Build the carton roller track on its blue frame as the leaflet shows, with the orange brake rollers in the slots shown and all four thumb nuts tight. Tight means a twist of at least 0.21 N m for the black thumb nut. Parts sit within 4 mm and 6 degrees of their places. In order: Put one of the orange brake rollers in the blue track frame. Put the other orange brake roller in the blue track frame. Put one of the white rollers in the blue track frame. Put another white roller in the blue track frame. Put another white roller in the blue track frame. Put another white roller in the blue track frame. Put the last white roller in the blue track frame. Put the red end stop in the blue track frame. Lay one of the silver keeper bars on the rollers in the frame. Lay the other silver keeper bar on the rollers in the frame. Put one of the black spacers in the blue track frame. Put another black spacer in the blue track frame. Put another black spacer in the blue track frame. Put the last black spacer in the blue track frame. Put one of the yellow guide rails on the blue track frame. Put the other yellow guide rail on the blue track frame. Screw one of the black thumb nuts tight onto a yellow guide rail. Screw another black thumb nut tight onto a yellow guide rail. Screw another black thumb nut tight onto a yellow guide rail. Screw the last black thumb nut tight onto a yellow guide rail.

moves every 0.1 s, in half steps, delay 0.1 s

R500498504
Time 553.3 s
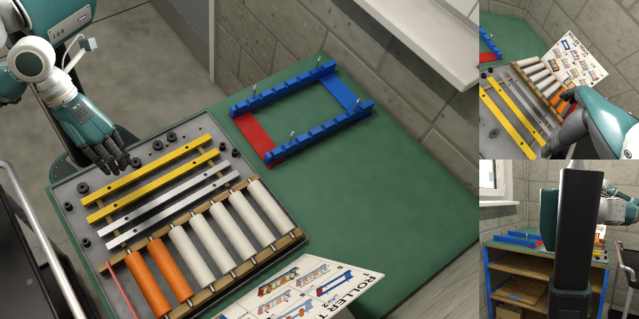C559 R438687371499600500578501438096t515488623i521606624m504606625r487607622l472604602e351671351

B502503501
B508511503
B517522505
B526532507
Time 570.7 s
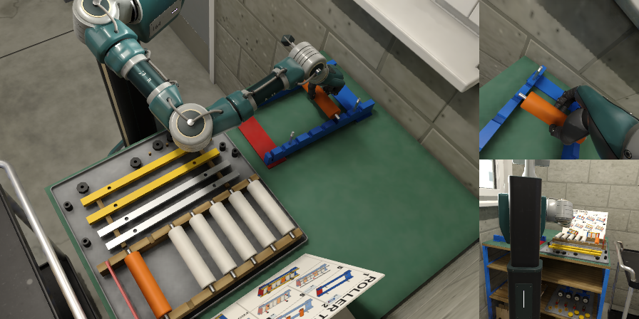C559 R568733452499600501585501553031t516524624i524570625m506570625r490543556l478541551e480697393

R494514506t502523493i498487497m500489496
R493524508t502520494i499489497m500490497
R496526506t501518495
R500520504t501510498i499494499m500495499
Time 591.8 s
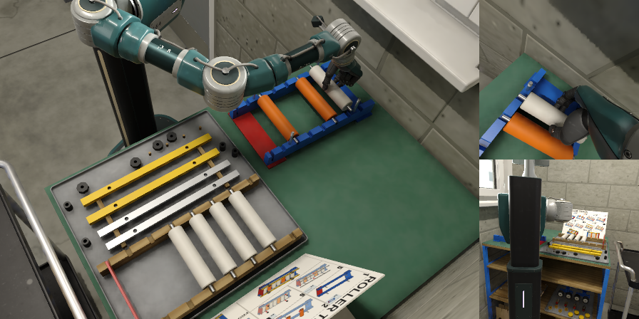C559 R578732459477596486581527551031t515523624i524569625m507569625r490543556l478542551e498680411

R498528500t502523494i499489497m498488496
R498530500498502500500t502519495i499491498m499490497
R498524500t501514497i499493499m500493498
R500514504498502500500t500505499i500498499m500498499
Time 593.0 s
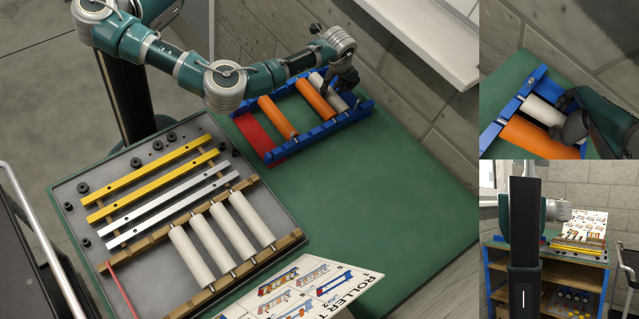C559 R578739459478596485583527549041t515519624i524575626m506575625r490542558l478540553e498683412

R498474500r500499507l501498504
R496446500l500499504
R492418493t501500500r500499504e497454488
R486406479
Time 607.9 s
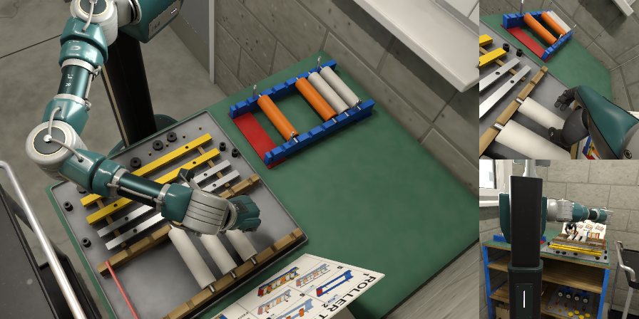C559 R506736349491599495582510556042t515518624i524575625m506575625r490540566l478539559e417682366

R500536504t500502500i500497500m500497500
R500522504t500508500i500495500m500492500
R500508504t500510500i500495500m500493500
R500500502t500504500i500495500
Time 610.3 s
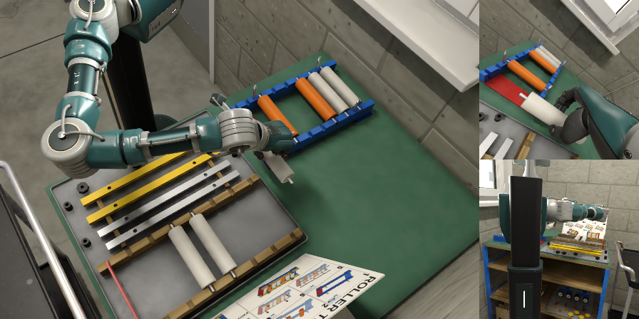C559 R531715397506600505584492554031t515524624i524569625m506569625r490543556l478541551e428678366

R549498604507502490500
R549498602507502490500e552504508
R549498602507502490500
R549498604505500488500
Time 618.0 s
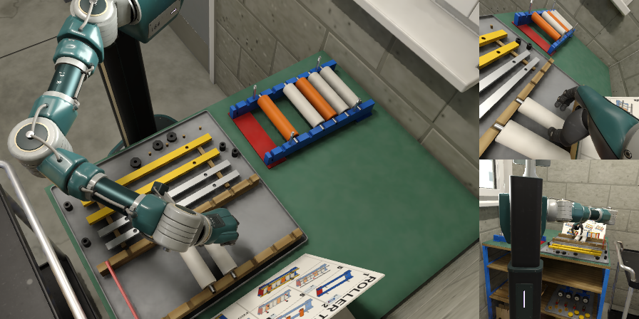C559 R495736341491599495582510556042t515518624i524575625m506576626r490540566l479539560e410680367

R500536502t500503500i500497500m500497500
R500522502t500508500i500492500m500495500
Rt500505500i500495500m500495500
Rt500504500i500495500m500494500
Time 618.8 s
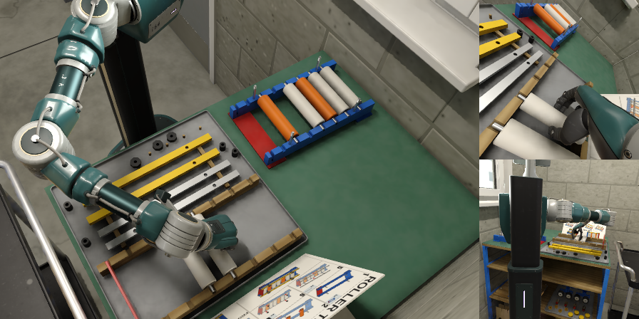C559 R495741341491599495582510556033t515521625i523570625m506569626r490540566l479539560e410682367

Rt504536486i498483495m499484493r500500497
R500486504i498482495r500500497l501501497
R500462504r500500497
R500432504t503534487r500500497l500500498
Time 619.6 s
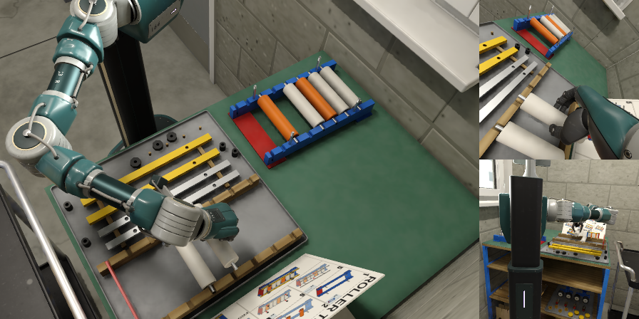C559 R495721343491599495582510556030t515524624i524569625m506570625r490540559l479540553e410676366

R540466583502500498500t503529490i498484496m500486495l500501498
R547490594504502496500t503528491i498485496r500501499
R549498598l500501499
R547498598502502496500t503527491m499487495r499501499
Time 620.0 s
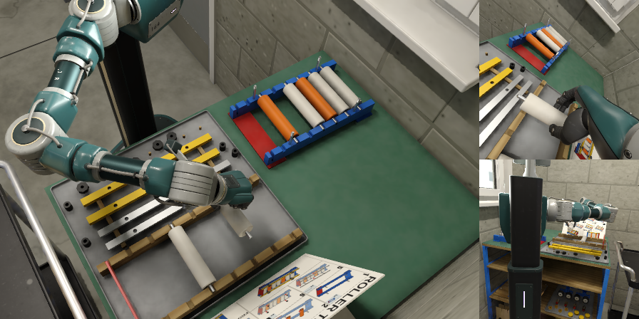C559 R505715360493600497583508555030t515524624i524569625m507570625r490541557l478541551e412676366

R547498598502500496500i498486496r499501499e524502498
R547498598502500496500e530500498
R549498598502502496500e538500497
R549498598502502496500t503529490i498483495m499485495r500501500e544504499
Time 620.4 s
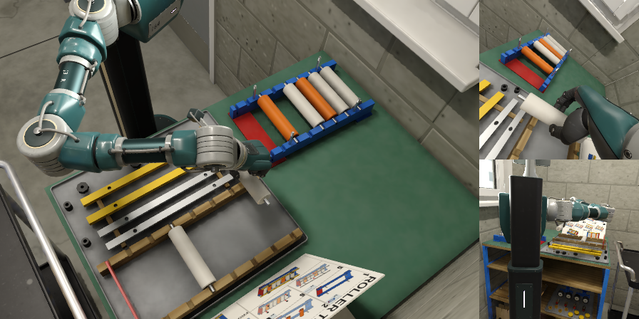C559 R515715380496600498583505555029t515525624i524569625m507569625r490542556l478542551e419675365

R547498596502500496500e546504499
R547496598504500494500
R545498598
R547496598502502496500
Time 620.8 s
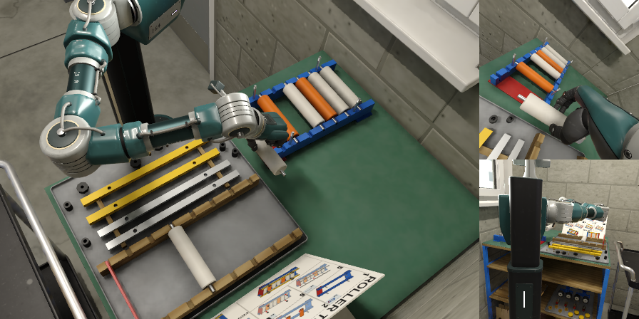C559 R527715403498600500584501555028t515525624i524568625m506568625r490543556l478542551e431676366

R549498598502502496500t503528491i498485496m499487495
R547500598502502496500
R547498596502502496500t503527491e573494519
R547502596502500494500t503526492i498486496
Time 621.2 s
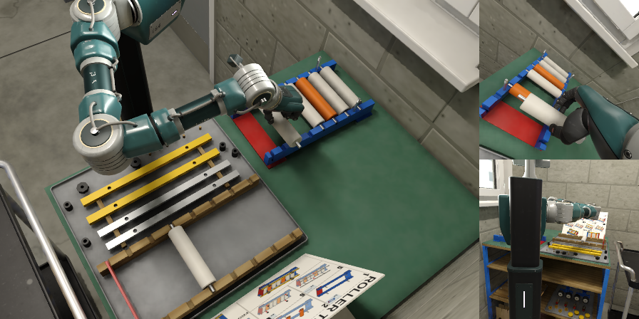C559 R538715423501600502585499553029t515525624i524568625m506568625r490543556l478542551e447676369

R547508596502500494500t503525492m500488496
R538534581502502496500
R526562554t502525493m500489496
R512576529
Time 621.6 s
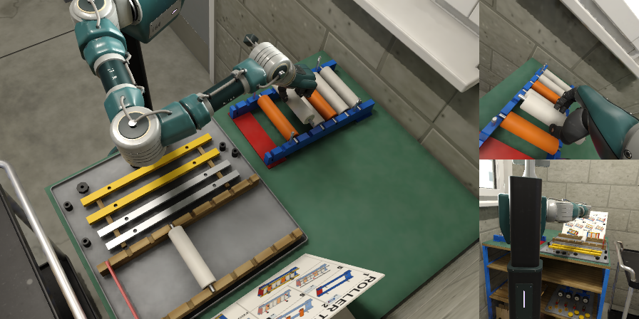C559 R546720438503600503585496553029t516525624i523568625m506568625r490543556l478542551e460679374

R503566512
R500540504t502524493i499487497e498518502
R500518502t502523493e498502500
Ri499488497m500490497e498502500
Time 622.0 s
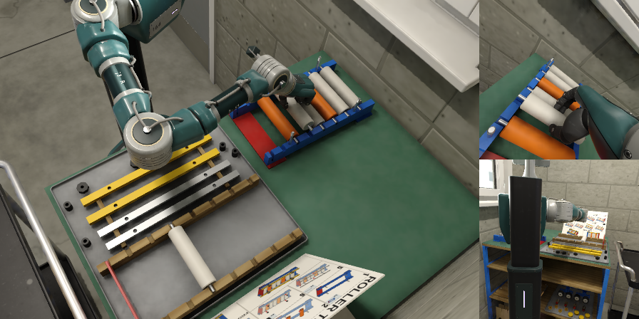C559 R547732440504600503585495553029t516525625i524568626m506568625r490543556l478542551e460684375

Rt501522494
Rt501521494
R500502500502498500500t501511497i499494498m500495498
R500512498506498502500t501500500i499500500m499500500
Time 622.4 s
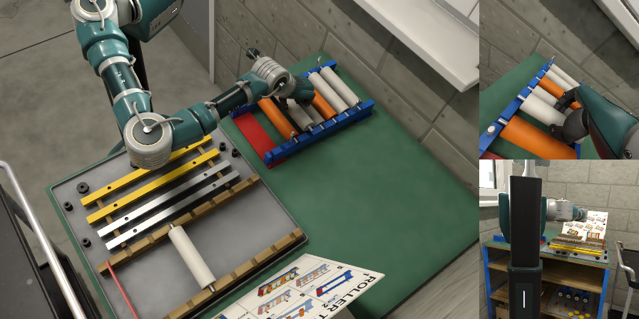C559 R547732440504600504585495553029t515524625i524568626m507569626r490543556l478542551e460685375

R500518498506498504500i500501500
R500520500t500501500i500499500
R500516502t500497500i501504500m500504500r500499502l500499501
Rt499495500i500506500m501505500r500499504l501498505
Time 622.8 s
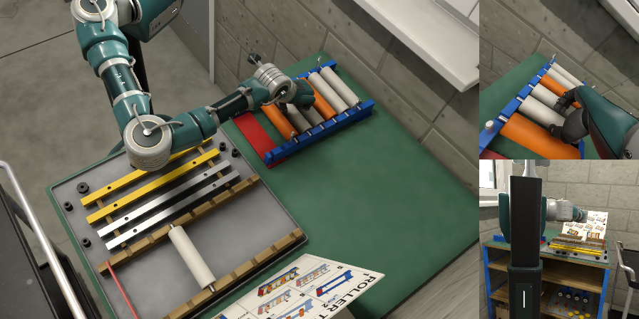C559 R548736440502600507584495554030t516524624i524569626m506569626r490542557l478542551e460687375

Ri500505500l500499503
Rt499495500m501504500r500499506l501498505
Rt499495500l500499504
Rt499494500r500499505
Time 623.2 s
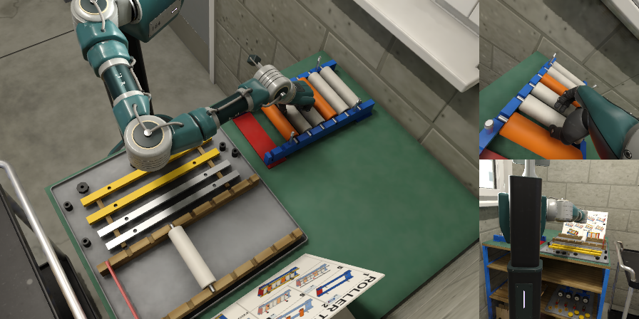C559 R548736440502600507584495554035t516523624i524573626m507572625r490541562l478540556e460687375

Rt499493500m500504500r500500502
Rr500500502l501500501
Rt499493501r500500501l501500501
Rt499492501
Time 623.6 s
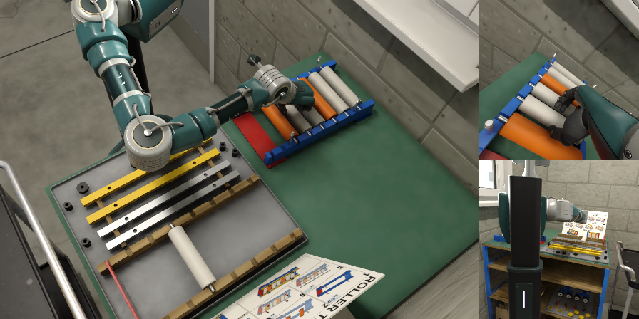C559 R548736440502600507584495554036t515522623i524574626m507573624r490541566l479539559e460687375

Rm499504501
Rt499492501
Rt498491501m500504502
R500490502
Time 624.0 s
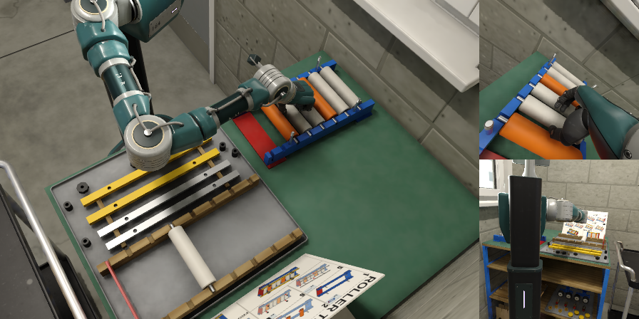C559 R548736440502600507584495554037t515522624i524574626m506573624r490541566l479539559e460687375

R498468502
R494440496t499492501
R487416483t500499500m500498499e487454487
R473422462t501503500i500502500m500499499
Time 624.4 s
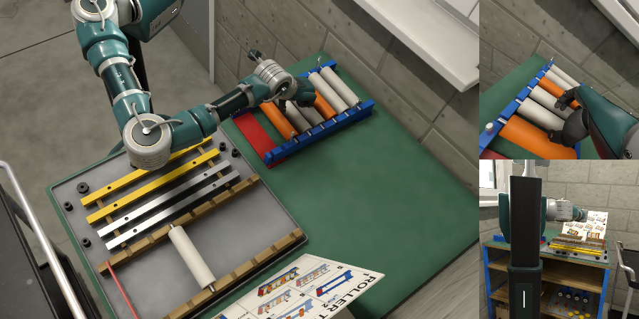C559 R547727439502600506584495554047t514513625i524574626m506577626r490541566l479539559e458681374

R458450437498498500500t501505499
R448480418
R446494410
R444500410498498502500e413498478
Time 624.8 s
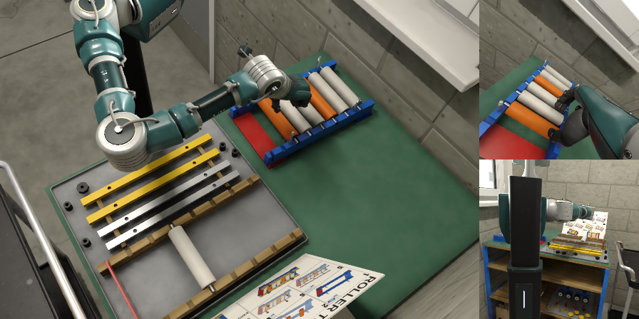C559 R536718421502600506584495554043t515518624i524576626m506576625r490541566l479539559e443679368

R444500412e419494484
R446500412
R446498410498500502500
R444500410
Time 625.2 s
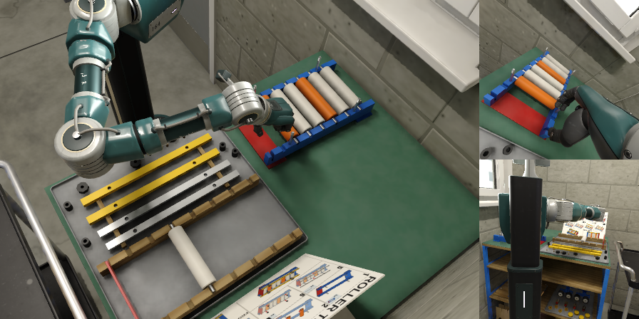C559 R526718404501600505584496555043t515518624i524576626m506576625r490541566l479539559e426678366

R444500412
R446500412
R446498412498498502500e444494504
R446498410e454492505
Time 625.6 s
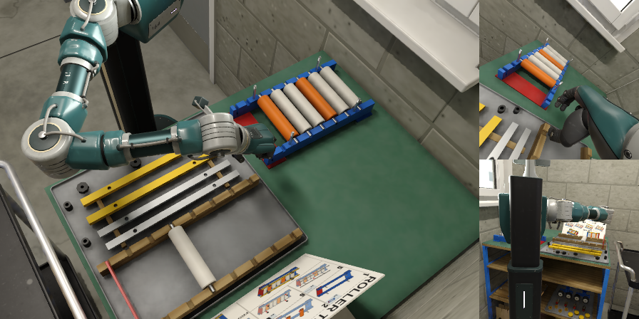C559 R513718382501600504583497555043t515518624i524576626m506576625r490541566l479539559e412678366

R444500410498500502500e458490505
R444500410498500502500
R446498410
R446498412498500500500
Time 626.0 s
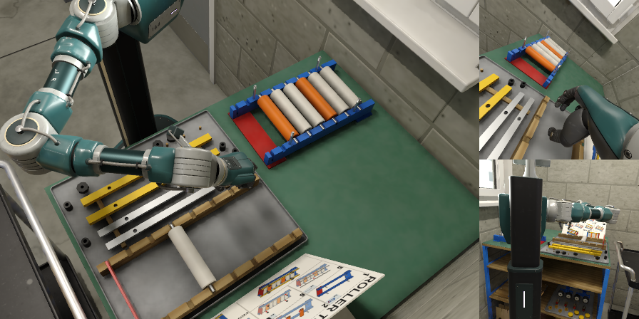C559 R502718365500600503583498556043t515518624i524576626m506576625r490541566l479539559e404677367

R446500412496500500500
R444500410
R444502412498498502500
R452518420
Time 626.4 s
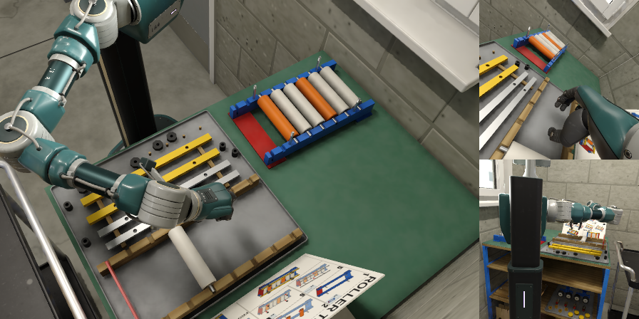C559 R490719345500600502583499556043t515518624i524576626m506576625r490541566l479539559e401677368

R461546433498500502500
R473562456e508506499
R487558481e508508499
R496538498
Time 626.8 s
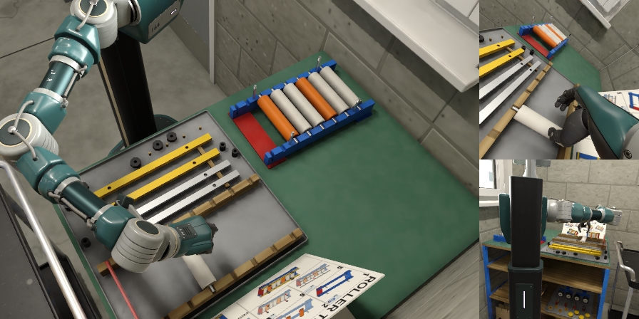C559 R482729332499600502583500556043t515518624i524576626m506576625r490541566l479539559e403678368

R500518504
hold
hold
hold
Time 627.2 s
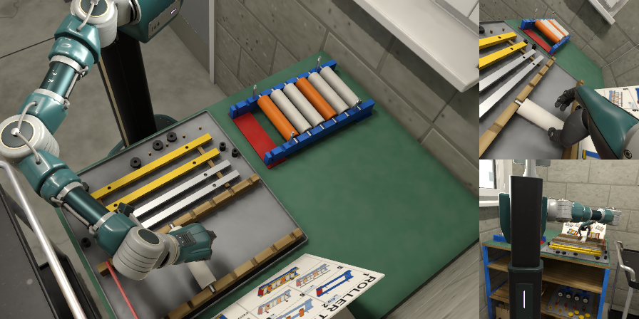C559 R482732332499600501583500556043t515518624i524576626m506576625r490541566l479539559e403679368

R498518502
R498536504498500502500
R500544504
R500536504t500502500i500496500m500497500
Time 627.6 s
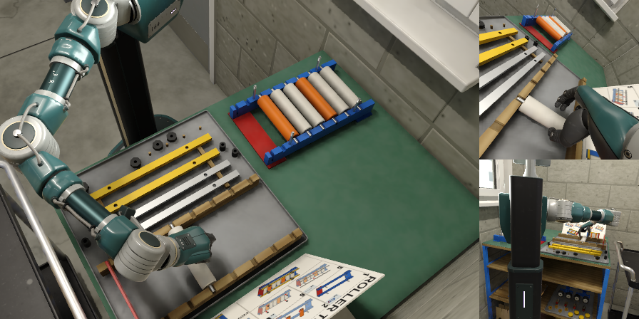C559 R482739332498600500583501556043t515518624i524576626m506576625r490541566l479539559e403681368

R500522502t500508500i500494500m500492500
R500508504t500510500i500494500m500495500
Rt500504500i500499500m500495500
Rt501505499i500496499m500497499
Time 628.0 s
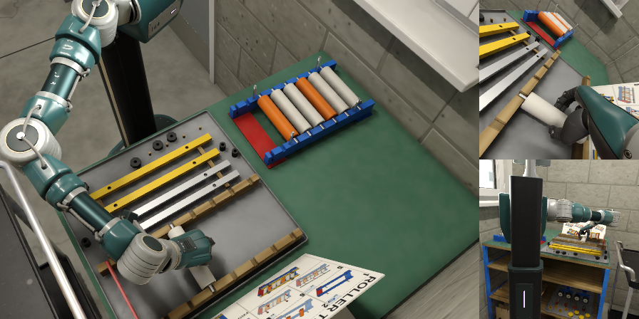C559 R482742332498600500583501556034t515522624i524571626m506571626r490541566l479539559e403682368

Rt502518495i499489497m500490496r500500498l500500498
Rt503531489i498483495m499484493r500500497
R500494502t504534488i498482495m499483493l501500497
R500472502t504534488i498482495m499483494r500500497
R500444504i498481495r500500497l501501498
R498416506l500500498
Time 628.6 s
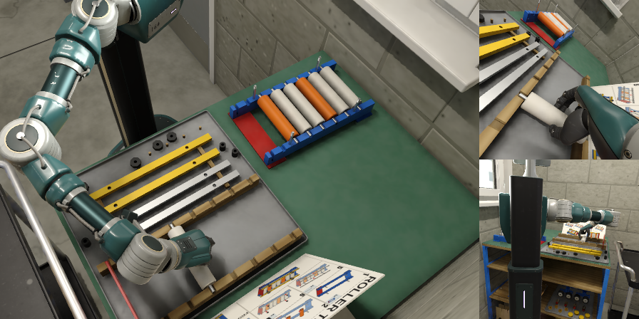C559 R482738332498600500583501556031t515524624i524570625m506570625r490540562l479539556e403680368

R499398508r500500497l500500498
R510400529500500498500
R524420556502500496500i498483495r500501497l500501498e492478499
R534452581504500494500
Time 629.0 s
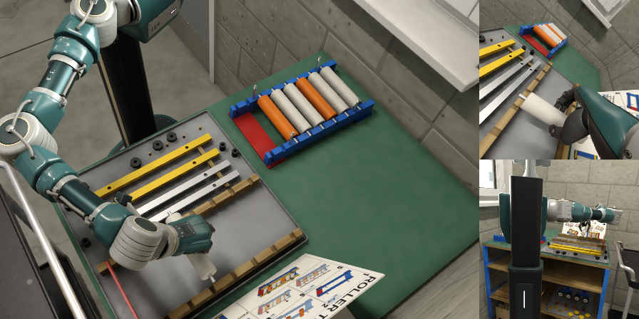C559 R485717338500600501583500556031t515523624i524569626m506569625r490540559l479540554e401676368

R541480595504502494500t503533488r500501498l500501498
R543496603506502494500
R545498604507502492500t503532488m499484494r500501498l500501499
R545498604505502492500
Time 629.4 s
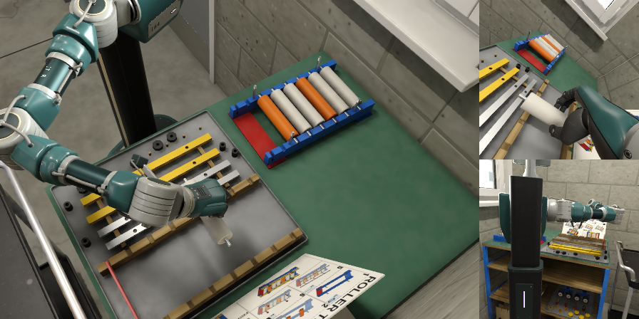C559 R493715356504600504583495555031t515523624i524569625m506570625r490541557l478541552e398676369

R545498604505500492500
R545498604507500492500
R545498602507502492500e516500495
R545500602505502492500
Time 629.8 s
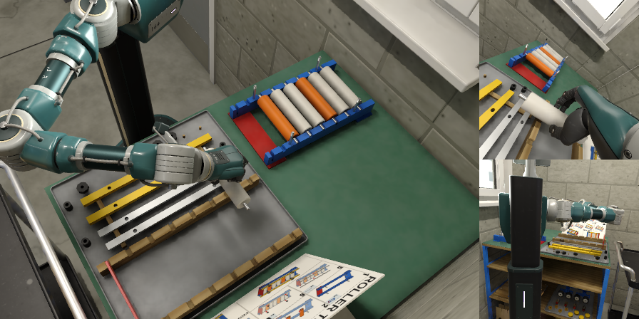C559 R503715377509599507583488554031t515524624i524569626m506570625r490542556l478542551e401677368

R545498602505502490500
R545498604505502492500
R545498602505502492500
R545498604505500492500e553506494
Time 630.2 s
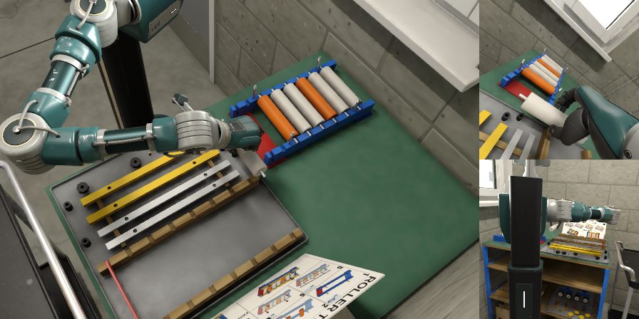C559 R515715401515598511583481552031t515524624i524569626m506570625r490542556l478542551e409678367

R545500604505500492500e559506494
R545504602507502490500e560508496
R541516595507502490500
R531546572
